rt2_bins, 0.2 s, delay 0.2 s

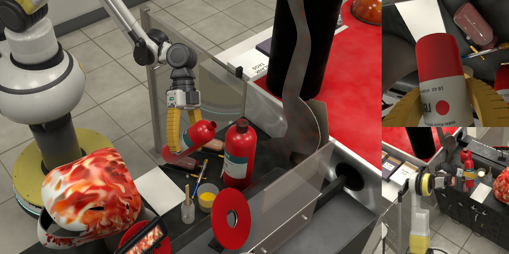R 155 -673 126, -43 -59 -69, 88 -10 -47, 54. Camera -337 -1328 1050, 43 55 -71, 78 -63 -2

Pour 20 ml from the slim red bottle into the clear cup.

0 109 122 119 140 137 122 153
